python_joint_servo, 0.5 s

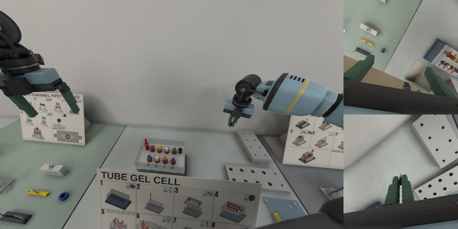R joints 116 57 -99 90 -91 86 -110, 534 -384 1023, 8 -6 -100, -60 -80 0, 7. L joints 129 47 -87 87 -76 109 -137, 504 298 1200, 0 0 -100, 0 -100 0, 110. Torso joints 471. Base. Camera 155 -15 1405, 79 -13 -60, -17 -99 0
right.servo_j([2.033, 0.992, -1.728, 1.577, -1.581, 1.504, -1.915])
right.gripper.move(0.007)
left.servo_j([2.252, 0.812, -1.523, 1.511, -1.326, 1.895, -2.396])
left.gripper.move(0.110)
torso.move(0.471)
base.move(0.000, 0.000, 0.000)

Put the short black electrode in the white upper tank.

right.servo_j([2.094, 0.770, -1.699, 1.774, -1.508, 1.604, -1.150])
right.gripper.move(0.000)
left.servo_j([2.251, 0.812, -1.524, 1.510, -1.327, 1.894, -2.397])
